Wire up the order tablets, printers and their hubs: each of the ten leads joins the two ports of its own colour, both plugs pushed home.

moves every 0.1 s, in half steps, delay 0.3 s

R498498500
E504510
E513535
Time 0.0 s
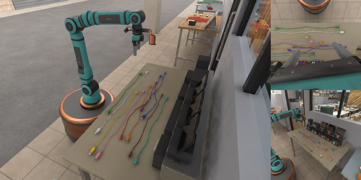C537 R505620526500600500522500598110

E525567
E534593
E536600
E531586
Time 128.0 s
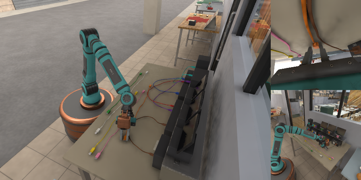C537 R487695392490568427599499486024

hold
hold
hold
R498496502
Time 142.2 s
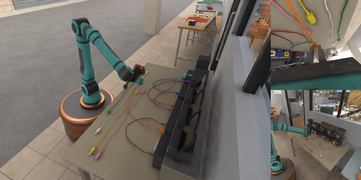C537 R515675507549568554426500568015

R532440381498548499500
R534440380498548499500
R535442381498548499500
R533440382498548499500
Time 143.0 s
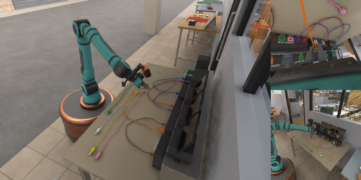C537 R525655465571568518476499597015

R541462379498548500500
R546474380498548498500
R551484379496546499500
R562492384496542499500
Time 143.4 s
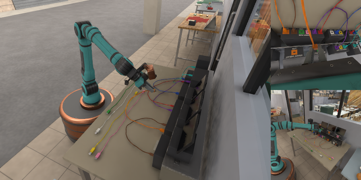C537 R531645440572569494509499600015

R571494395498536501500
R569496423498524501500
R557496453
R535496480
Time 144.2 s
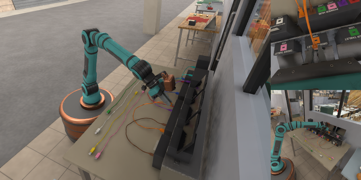C537 R550643410566569469543500590015

R499498503
hold
hold
R504510500
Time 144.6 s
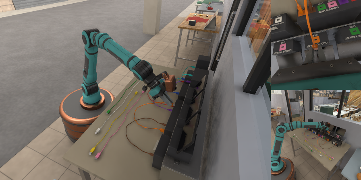C537 R550643410566568469543500590015

R512524497499500498500
R515546495
R515558495
R514554496
R514542496
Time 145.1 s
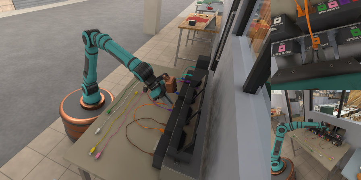C537 R552647409566568469543500590015

R515520495
R515508495
R519500493
R521498492
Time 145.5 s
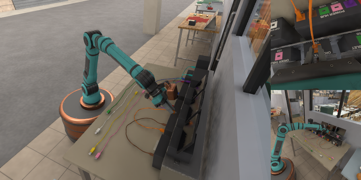C537 R555656408567568469543500590015

R524496491
R522496490
R520496491
R520496491
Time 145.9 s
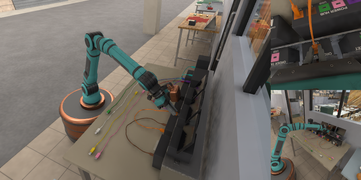C537 R558656407566568469543500591015

hold
hold
R504496500
R497498504
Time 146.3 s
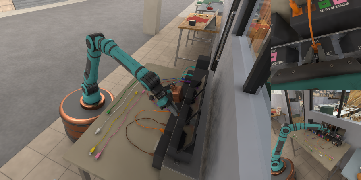C537 R560656405565569469543500590015

R495498504
R495496504
hold
hold
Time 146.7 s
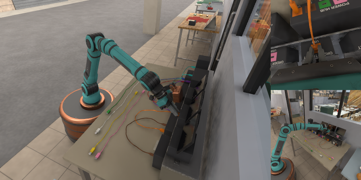C537 R560656406566568468543500590015

hold
hold
hold
R497496504500498500512
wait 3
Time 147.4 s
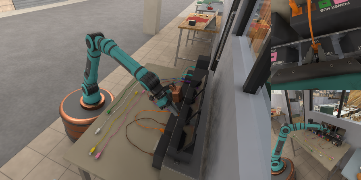C537 R560656406566568468543500590015

R489490505
R475474514
R450460530500496500500
R424454550500488500500
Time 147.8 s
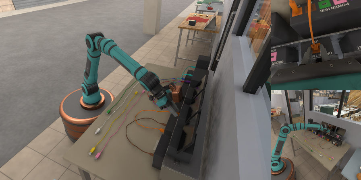C537 R560656406567568469542500591027

R406464569500478500500
R399486585500466500500
R402504591500458500500
R412516596500454500500
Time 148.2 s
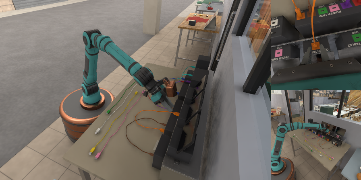C537 R548650413568568473536500593027

R426520597500452500500
R443524600502452502500
R458524599502452502500
R471526599502452502500
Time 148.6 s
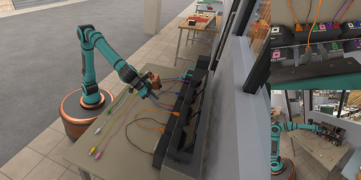C537 R534651427573567489514501599027

R478528597500450500500
R483530597502450500500
R484530597502450500500
R484528597501452502500
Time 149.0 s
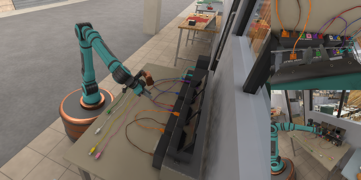C537 R526656447572568513482501598027

R485528597500452500500
R486528597500452500500
R486530596502452501500
R485530596501452503500
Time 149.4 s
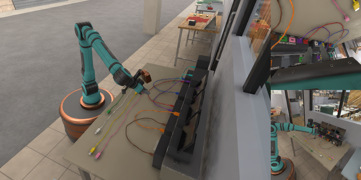C537 R523662463565568534454501589027

R485530595502450501500
R484530596502450501500
R485530595501452501500
R485528593501454502500
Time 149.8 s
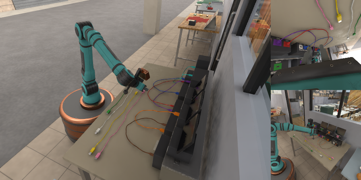C537 R521668480553568551430501572027

R487524582500458500500
R489518564500466500500
R494512542500478500500
hold
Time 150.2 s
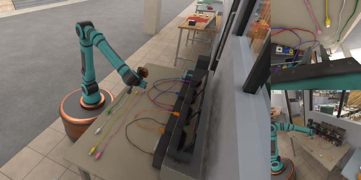C537 R518673496536568564413500549027

hold
hold
hold
hold
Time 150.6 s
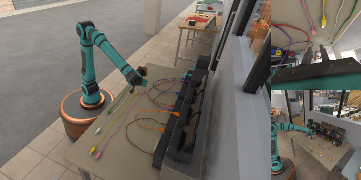C537 R517675501530568567409500541027

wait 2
R500518511
R504540520498502501500
R510572528
R511588530501504502500
R508586523
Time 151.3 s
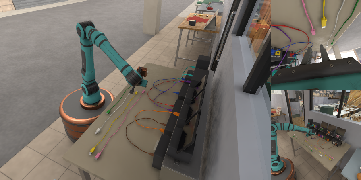C537 R518678503530568567409500541027

R504564514500502500500
R501534506
hold
R499502503
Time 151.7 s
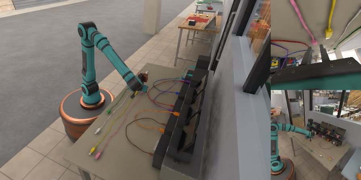C537 R520693507531568567409499542027

hold
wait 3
R498498501500500500473
hold
hold
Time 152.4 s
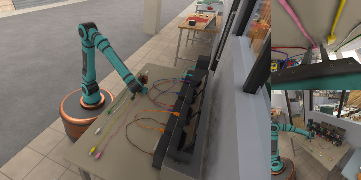C537 R520695507531568566409500542027

hold
R499486503500504500500
R499468503500512500500
R499442503499522498500
R499416503499534498500
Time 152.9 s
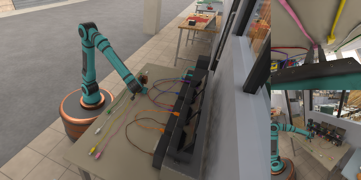C537 R520695507531568566409499542015

R500402500499542498500
R503400493500546500500
R507412483500546500500
R512428467500546500500
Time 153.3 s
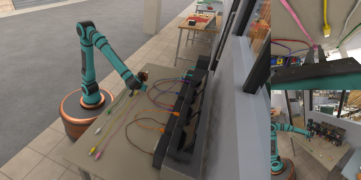C537 R520687507538568562415500553015

R518446452499546499500
R522462439499548499500
R524476433498548499500
R525482430498548499500
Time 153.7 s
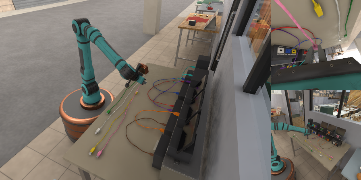C537 R521670503556568547436499577015

R527486428498546499500
R527488429498546499500
R528490427498548499500
R527492427498548499500
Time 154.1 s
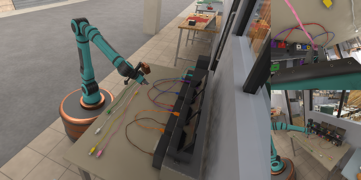C537 R526665490567568529461499592015

R527494426498548500500
R527498425498546500500
R528500426498546500500
R526498426498548500500
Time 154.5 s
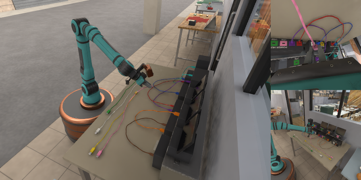C537 R530664479572568511485500599015

R529500422498548500500
R532502413498548500500
R538510404498540498500
R547522398498530499500
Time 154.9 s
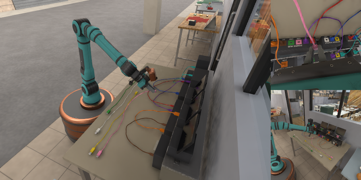C537 R536664463572568487518500598015

R549532412498518501500
R544536438
R529526467
R515510489499502498500
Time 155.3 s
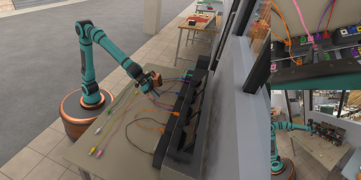C537 R542665448568568472539500592015

hold
R499498503
hold
hold
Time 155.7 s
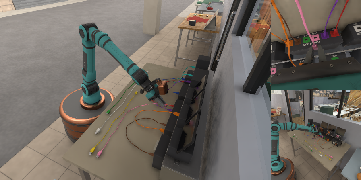C537 R549671439566568469542500591015

hold
hold
R504522500
R510548498
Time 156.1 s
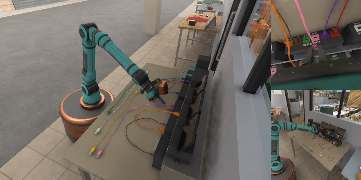C537 R549671439566568469543500590015

R515568495
R515568495499500498500
R514556496
R513542494
R513522494
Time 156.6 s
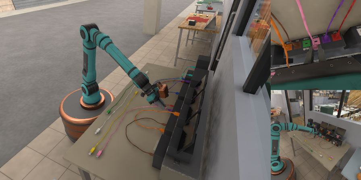C537 R551680438566568469543500590015

R514508493
R519500493
R523498492
R524498491
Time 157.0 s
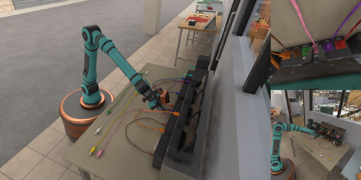C537 R553687437567568469543500590015

R522496490
R522496490
R522496490
hold
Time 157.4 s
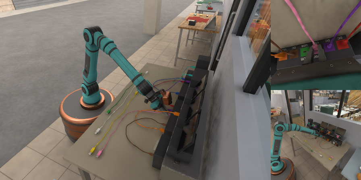C537 R557688436567568469543500590015

hold
R506498499
R499498503
R497498504
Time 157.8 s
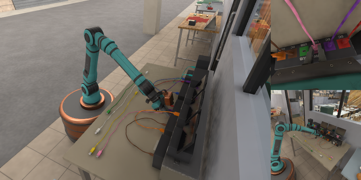C537 R558688435565569469543500590015

hold
hold
hold
hold
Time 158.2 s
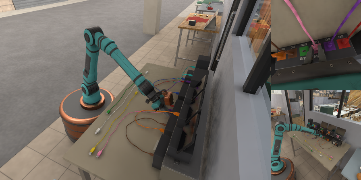C537 R558688435566568468543500590015

hold
hold
R499496503500498500512
hold
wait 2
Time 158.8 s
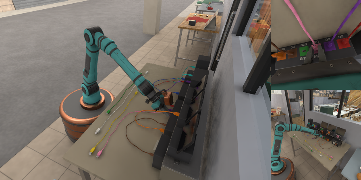C537 R558688435566568468543500590015

R489490505
R476476511
R456454520500504500500
R439432530500508500500
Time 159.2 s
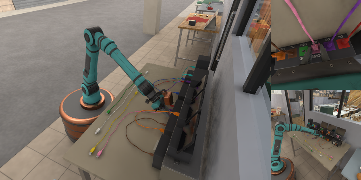C537 R558688435567568469542500591027

R427416537500514500500
R419410539500522500500
R415410535500528500500
R409414526500534500500
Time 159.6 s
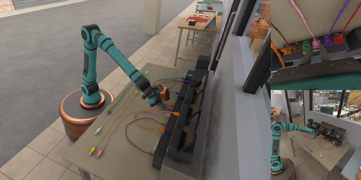C537 R548678439565568466546500589027

R407426506500540500500
R405444483498544501500
R408466458498544501500
R411486438499544501500
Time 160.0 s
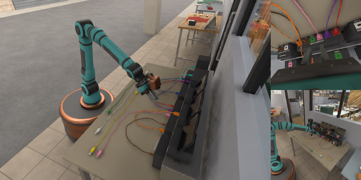C537 R535664444559568456560500580027

R413500426500544500500
R413506420500546500500
R414506418500546500500
R414506418499546502500
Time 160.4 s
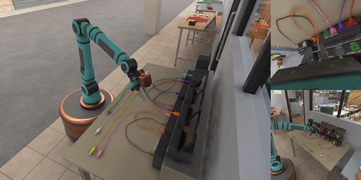C537 R519659436545568442579500561027

R414508418501546503500
R414508418499546502500
R413506417499546502500
R414506417499546502500
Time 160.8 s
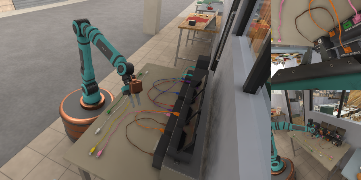C537 R504660422528568432593499537027

R416506417500546500500
R415506417500544500500
R415508418500544500500
R414508418500546502500
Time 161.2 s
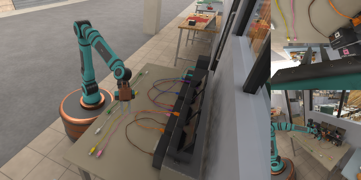C537 R488661407508568427599500510027

R415508419500546502500
R417508422500544502500
R429506433500538500500
R444506449501528502500
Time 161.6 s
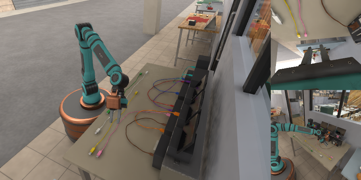C537 R473663392488568428599499483027

R464504468501518502500
hold
R494498496498504501500
hold
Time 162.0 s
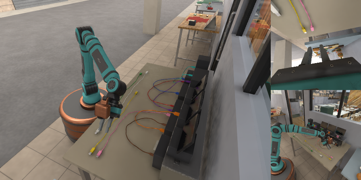C537 R461665380472569433592500461027

hold
hold
hold
hold
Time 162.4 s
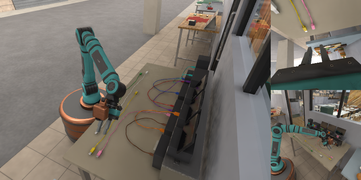C537 R460665379470568433592500460027

R495516493
R491538484500502500500
R485572470
R481592462500504500500
R478606461500504500500
R482608466
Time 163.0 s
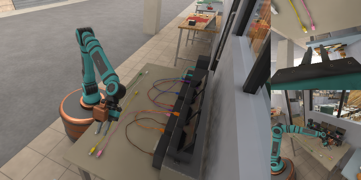C537 R459669377470568433591500459027

R489588481499502498500
R494564492
R497532499
R498512501
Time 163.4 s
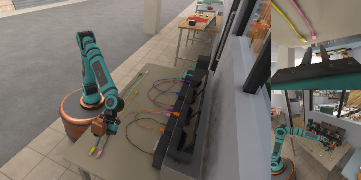C537 R456688370469568434590500457027

hold
hold
R499496503500500500473
hold
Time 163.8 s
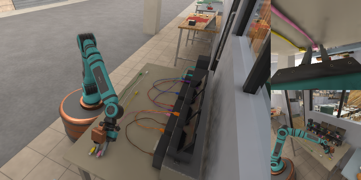C537 R456695369469568434590500457027

hold
hold
R498492501
R499474503500498500500
